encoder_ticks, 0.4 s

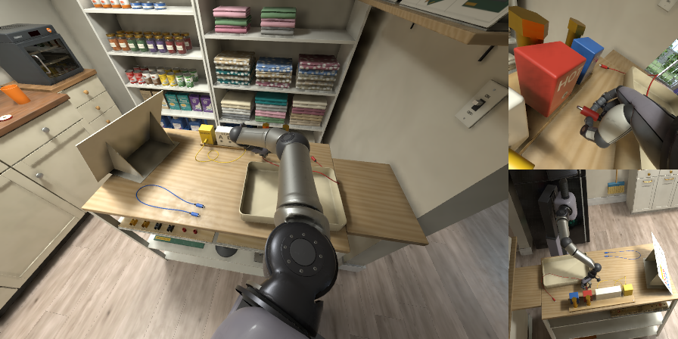R joints 90 71 62 61 69 89 -21, 377 -613 886, 13 -32 -94, -92 -38 0, 3, tips 14 27 90, 16 48 92, 6 38 53, -8 36 47. Torso joints 801. Base. Head -58 49. Camera 91 -70 1471, 34 -56 -75, -85 -52 0
3070,2861,2756,2741,2831,3065,1806,3,14,27,90,16,48,92,6,38,53,-8,36,47,801,0,0,2048,1383,2604

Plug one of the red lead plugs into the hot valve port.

3056,2835,2758,2687,2848,3058,1812,0,15,32,88,16,43,90,5,38,53,-8,36,47,801,0,0,2048,1383,2604
